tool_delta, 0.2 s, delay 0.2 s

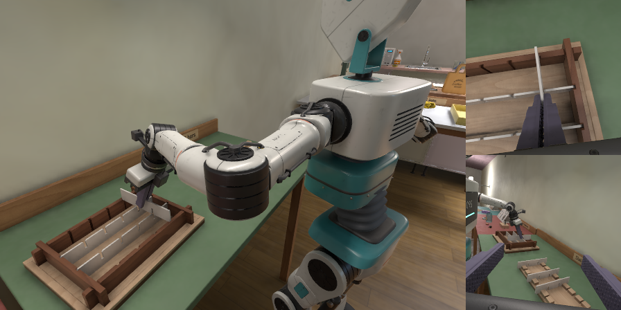R 393 213 1055, -91 7 -41, -42 -3 91, 128. L -260 451 591, -39 90 22, 50 0 87, 3. Base. Camera 538, 1 44 90, 100 -2 0

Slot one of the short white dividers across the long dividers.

R500500500 L495500506500500500497 B500500500
